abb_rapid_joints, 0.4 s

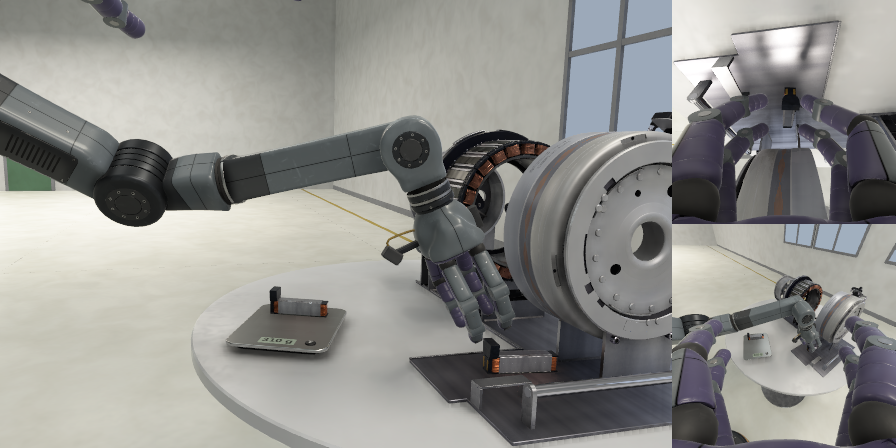R joints 10 50 16 143 -95 64 -98, 472 -78 472, 62 73 -29, 78 -62 10, 151, tips 22 -87 176, 22 87 176, -22 87 176, -22 -87 176. L joints 54 14 -35 61 -149 79 105, 846 87 92, 41 -5 -91, 13 99 0, 40, tips 22 30 176, 22 -30 176, -22 -30 176, -22 30 176. Torso joints 861. Camera 463 -589 336, 24 96 -15, 97 -24 1
T_ROB_R: MoveAbsJ [10.4,49.5,16.0,142.9,-94.8,64.5,-97.9], vmax, fine, tool0;
T_ROB_R: g_MoveTo 151.3;
T_ROB_R: Set_thumb [22.1,-87.4,176.0];
T_ROB_R: Set_index [22.1,87.2,176.1];
T_ROB_R: Set_middle [-22.1,87.2,176.1];
T_ROB_R: Set_ring [-22.1,-87.2,176.1];
T_ROB_L: MoveAbsJ [54.1,14.4,-35.3,60.6,-149.2,79.0,104.7], vmax, fine, tool0;
T_ROB_L: g_MoveTo 40.2;
T_ROB_L: Set_thumb [22.1,29.6,176.0];
T_ROB_L: Set_index [22.1,-29.8,175.7];
T_ROB_L: Set_middle [-22.1,-30.3,176.4];
T_ROB_L: Set_ring [-22.1,30.3,176.3];
Set_torso [861.1];

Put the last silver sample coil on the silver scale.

T_ROB_R: MoveAbsJ [10.2,49.5,15.9,142.8,-94.8,64.4,-98.1], vmax, fine, tool0;
T_ROB_L: MoveAbsJ [57.2,15.6,-39.3,56.1,-144.9,75.1,103.8], vmax, fine, tool0;
T_ROB_L: g_MoveTo 39.9;
T_ROB_L: Set_thumb [22.1,29.8,176.0];
T_ROB_L: Set_index [22.1,-29.5,175.8];
T_ROB_L: Set_middle [-22.1,-30.8,176.2];
T_ROB_L: Set_ring [-22.1,30.9,176.2];
Set_torso [862.0];
